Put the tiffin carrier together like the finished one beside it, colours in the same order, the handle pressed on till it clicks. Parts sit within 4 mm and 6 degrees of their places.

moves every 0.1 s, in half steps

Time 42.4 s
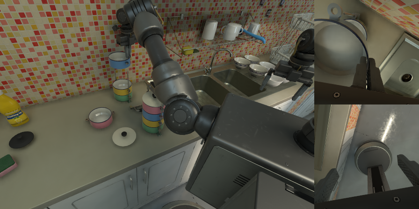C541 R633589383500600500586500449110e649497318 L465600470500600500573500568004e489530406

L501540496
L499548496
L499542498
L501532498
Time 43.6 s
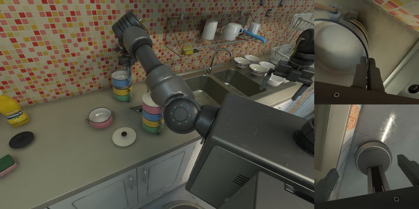C541 R633589383500600500586500449110e649497318 L465631470500600500573500568004e478544408

L503522497
L501510498
hold
hold
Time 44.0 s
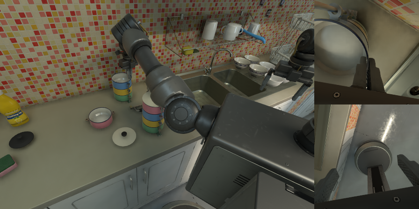C541 R633589383500600500586500449110e649497318 L465634470500600500573500568004e477546408

L500498500
L500500500500502500516
hold
L500498500500500500500
hold
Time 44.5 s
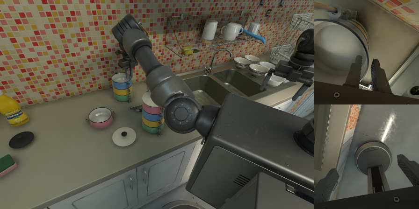C541 R633589382500600500586500449110e649497318 L465634470500600500573500568020e477546408

L500496500
L501478498
L501458498
L501450498500502500500
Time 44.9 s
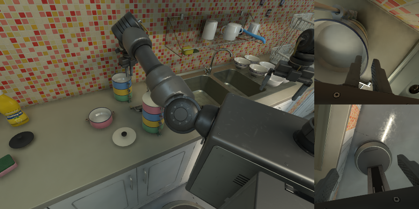C541 R633589383500600500586500449110e649497318 L465630470500600500573500568020e478543407

L499454498500506500516
L494462491498518501500
L483470482498530501500
L470480467500544500500
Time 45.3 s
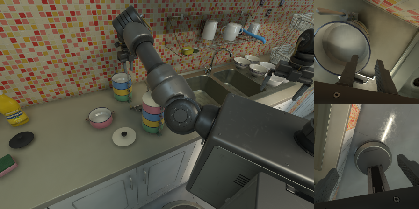C541 R633589383500600500586500449110e649497318 L464622468500600500581500559036e479538405

L460490451500554500500
L450502439500558500500
L446510432500560500500
L446518432500560500500
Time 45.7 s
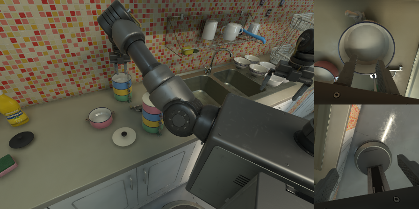C541 R633589382500600500586500449110e649497318 L454622456500600500598500522036e468534395

L448522431498560501500
L447528427499560502500e461488446
L447530427500560500500
L449532425500560500500
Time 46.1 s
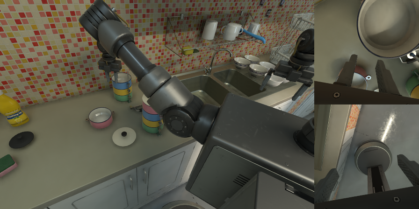C541 R633589383500600500586500449110e649497318 L443628442500600500598500479036e459532383

L449534427500558500500
L452538428499558502500
L452540430499560502500
L460540436500558500500
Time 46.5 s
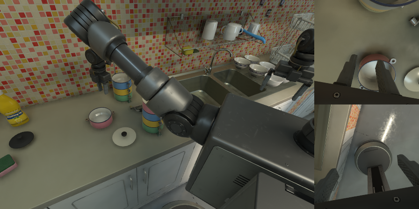C541 R633589382500600500586500449110e649497318 L433635427500600500580500440036e454532375

L464542441500558500500
L471540452500552500500
L481534466500542500500
L491530482500528500500e500506506
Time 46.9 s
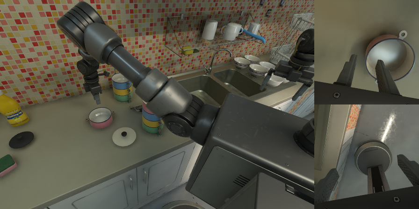C541 R633589382500600500586500449110e649497318 L427644416500600500553500415036e451533371

L496524493500518500500e501508510
L499514496
L500504500
L500498500501500502500
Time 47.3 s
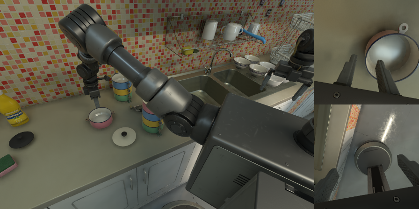C541 R633589383500600500586500449110e649497318 L427647415501600500546500411036e451534372

L500498500
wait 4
L500500500
hold
hold
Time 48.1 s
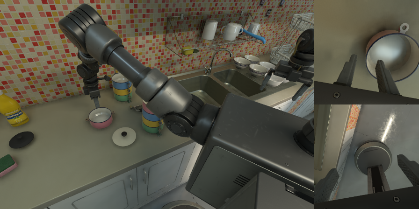C541 R633589382500600500586500449110e649497318 L426647416500600500546500411036e451534373

L502520499
L502538499
L500550500
L499546502500500500500
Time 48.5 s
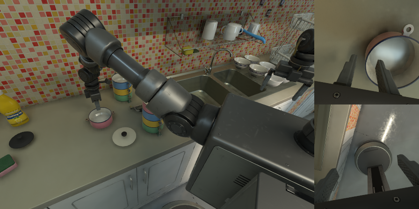C541 R633589382500600500586500449110e649497318 L427653416500600500546500411036e450539374

L500538500
L501528498
L499514498
hold
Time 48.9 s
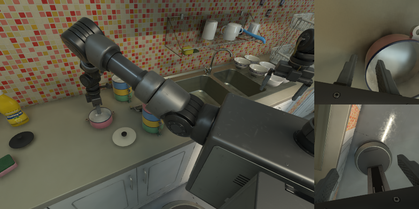C541 R633589383500600500586500449110e649497318 L427660416500600500546500411036e448543376

hold
L500498500500500500464
hold
hold
L502500499
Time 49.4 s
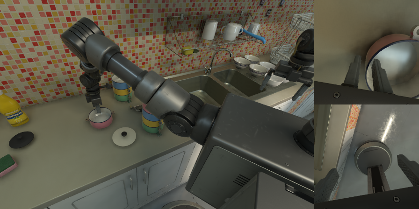C541 R633589383500600500586500449110e649497318 L426660416500600500546500411014e448543376

hold
hold
hold
hold
L500476500
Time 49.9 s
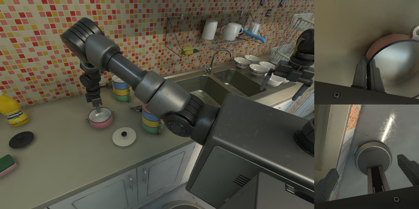C541 R633589383500600500586500449110e649497318 L427660416500600500546500411004e448543376

L500452500
L501432502500494500500
L501420502500486500500
L496400509500478500500
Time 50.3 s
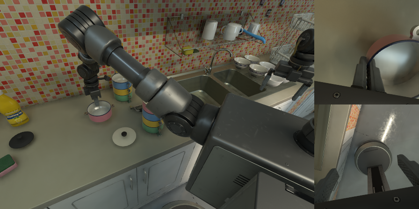C541 R633589383500600500586500449110e649497318 L426645416500600500552501414004e451535372

L493386514500470500500
L494380522499460498500
L494380531499452498500
L498384538498446501500
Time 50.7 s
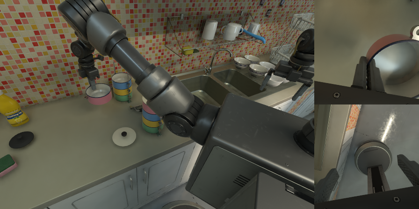C541 R633589382500600500586500449110e649497318 L425621422500600500575500434004e456524369

L501394543498444501500
L506408546500442500500
L510424545500442500500
L516438545500440500500
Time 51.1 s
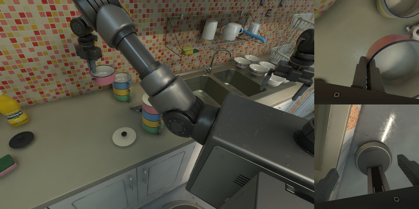C541 R633589383500600500586500449110e649497318 L426602431500600500595500470004e463520374

L520450544500440500500
L526462545500442500500
L530470544500442500500
L536482542499442498500
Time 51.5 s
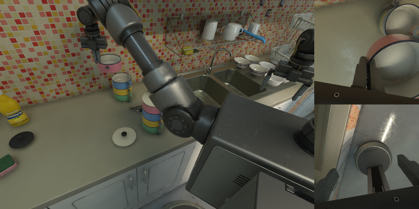C541 R633589383500600500586500449110e649497318 L432595440499600500599501513004e469520383

L540490541499440498500e523508533
L543502536500440500500e517510526
L542508532500442500500e512512522
L538516525502448499500
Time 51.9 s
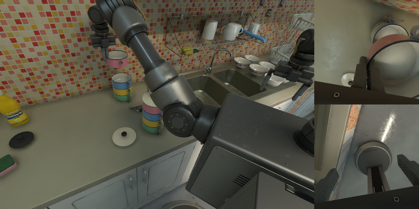C541 R633589383500600500586500449110e649497318 L439595447500600499588501548004e472523389

L530518521502456499500
L519520509499470498500
L509518504499482498500
L504510501
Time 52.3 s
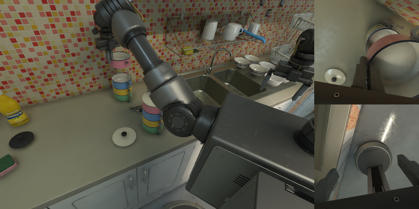C541 R633589383500600500586500449110e649497318 L444600450500600499573500568004e472525391

L502502499502498499500
hold
hold
hold
hold
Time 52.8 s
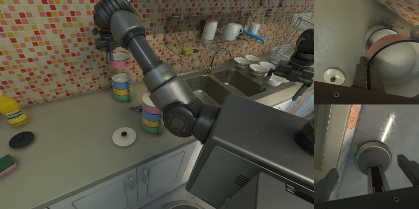C541 R633589382500600500586500449110e649497318 L444600450500600500573500568004e471526391

L500520500
L501538498
L501548498499498498500
L500542500
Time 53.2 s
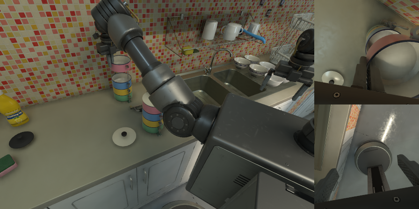C541 R633589382500600500586500449110e649497318 L444607450500600500573500569004e468529390

L500534500
L502526499
L501524498
L501530498
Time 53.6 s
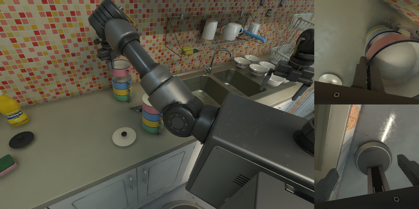C541 R633589383500600500586500449110e649497318 L444613450501600499572500569004e465533390

L500536500
L500542500
L500536500
L502524499
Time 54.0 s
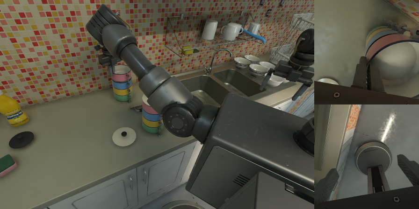C541 R633589383500600500586500449110e649497318 L444622450501600499572500569004e462537391

L501510498
hold
hold
L500500500500500500500
hold
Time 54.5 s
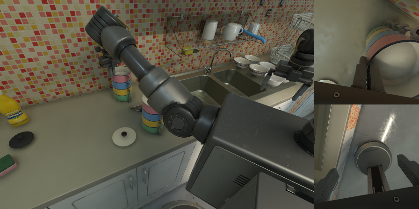C541 R633589382500600500586500449110e649497318 L444623450500600500572500569004e461538390

L500500500500500500516
hold
hold
hold
L502496499
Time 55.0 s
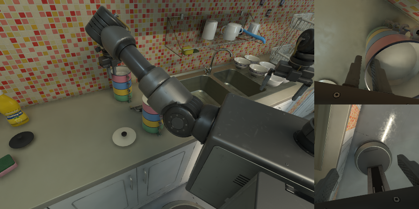C541 R633589383500600500586500449110e649497318 L444623450500600500572500569020e461538390

L502476499
L500454500
L498448501500504500500
L496456499500508500535
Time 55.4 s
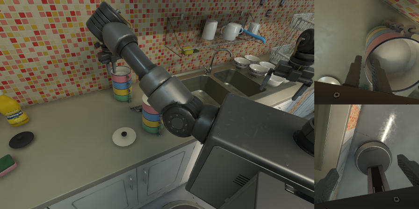C541 R633589383500600500586500449110e649497318 L444616450500600500573500568020e464534390

L478474502500522500500
L457492503500536500500
L443512495500550500500
L440530479500558500500
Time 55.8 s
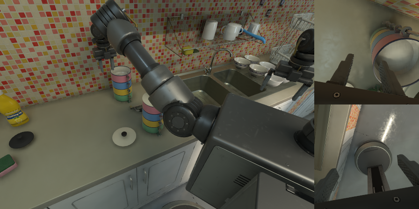C541 R633589383500600500586500449110e649497318 L436613450500600500587500549054e466534392

L453544455500564500500
L474550433501566502500e453492440
L501554411501564502500e448480415
L523556394500560500500e449476404
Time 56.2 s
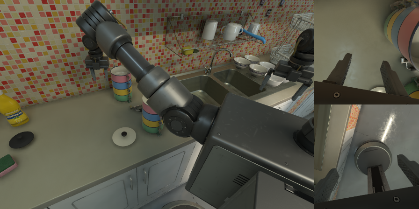C541 R633589383500600500586500449110e649497318 L430624437500600500600500505055e457533381

L542554387500556500500e458476406
L556552386500552500500e470474413
L565548387500546500500e481476422
L569544388500542500500e489478435
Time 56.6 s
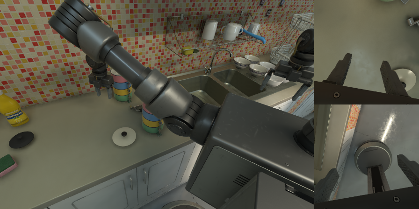C541 R633589382500600500586500449110e649497318 L441635415499600500595501468055e450528363

L576540389498538499500
L579538392498536499500
L579538394498536499500
L579538400499536498500
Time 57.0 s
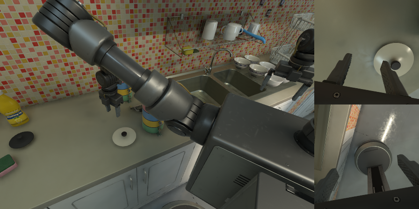C541 R633589382500600500586500449110e649497318 L456643392500600500583500444055e449525353

L570534413500534500500
L559528428500530500500
L538524455498522499500
L521522478498514499500
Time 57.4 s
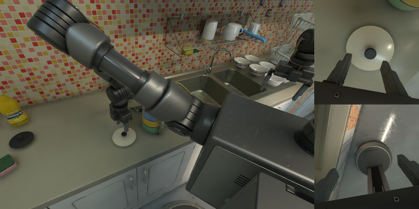C541 R633589382500600500586500449110e649497318 L469649377500600500569501428055e447528351

L508516492
L501506498500502500500
hold
hold
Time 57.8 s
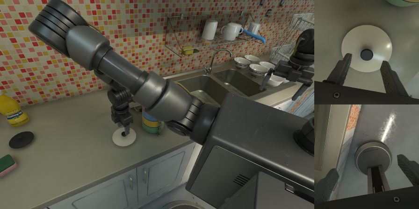C541 R633589383500600500586500449110e649497318 L469651376500600500567500426055e446529352

L502516499
L500534500
L500546500
L498542501
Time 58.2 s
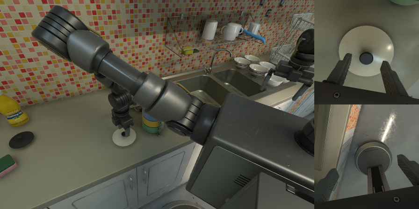C541 R633589383500600500586500449110e649497318 L470657376500600500567500426055e444534355

L500534500
L502524499
L501512498
hold
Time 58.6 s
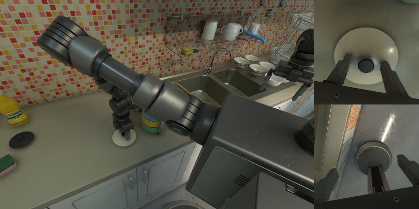C541 R633589382500600500586500449110e649497318 L470662376500600500567500426055e443539358

hold
L500500500500500500460
L500500500500500500460
L500500500500500500460
hold
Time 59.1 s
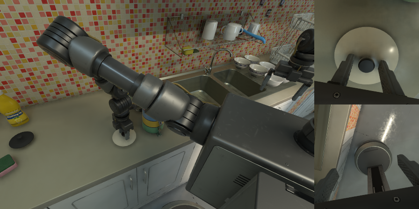C541 R633589382500600500586500449110e649497318 L469663376500600500567500426039e443539358

L500498500500500500461
hold
hold
hold
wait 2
